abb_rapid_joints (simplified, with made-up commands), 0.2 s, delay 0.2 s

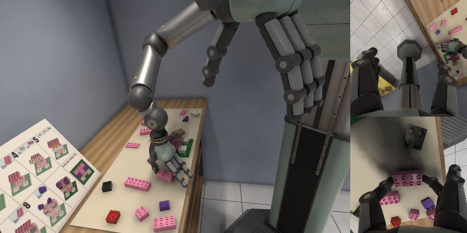R joints 48 53 -81 100 -68 -28 15, 413 -288 35, -1 0 -100, -40 92 0, 59, tips 0 -41 145, 23 89 140, 0 35 147, -23 89 140. L joints 132 19 -110 114 -69 34 -86, 440 51 452, 0 0 -100, 0 -100 0, 126, tips 0 76 145, 23 -74 147, 0 -74 147, -23 -74 147. Torso joints 886. Base. Camera 673 204 555, -50 -73 -46, -79 60 -11
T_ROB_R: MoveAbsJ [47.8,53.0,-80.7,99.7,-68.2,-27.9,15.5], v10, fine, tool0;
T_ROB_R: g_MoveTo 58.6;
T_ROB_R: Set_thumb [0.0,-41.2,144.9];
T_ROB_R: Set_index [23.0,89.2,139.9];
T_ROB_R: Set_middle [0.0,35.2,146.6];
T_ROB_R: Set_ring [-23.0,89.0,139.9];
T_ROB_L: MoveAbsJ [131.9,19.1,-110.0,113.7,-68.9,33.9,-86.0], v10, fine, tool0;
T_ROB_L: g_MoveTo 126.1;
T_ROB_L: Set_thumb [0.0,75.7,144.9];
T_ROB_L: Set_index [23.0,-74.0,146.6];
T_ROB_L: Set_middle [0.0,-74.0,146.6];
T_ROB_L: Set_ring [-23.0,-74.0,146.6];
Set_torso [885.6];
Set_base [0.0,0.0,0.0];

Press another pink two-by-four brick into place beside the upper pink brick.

T_ROB_R: MoveAbsJ [48.9,62.0,-79.0,110.7,-71.6,-26.1,15.0], v300, fine, tool0;
T_ROB_R: g_MoveTo 44.0;
T_ROB_R: Set_thumb [0.0,-32.0,143.9];
T_ROB_R: Set_index [23.0,81.8,143.3];
T_ROB_R: Set_middle [0.0,21.1,144.5];
T_ROB_R: Set_ring [-23.0,86.7,141.5];
T_ROB_L: MoveAbsJ [131.9,19.1,-110.0,113.8,-68.9,33.9,-85.8], v10, fine, tool0;
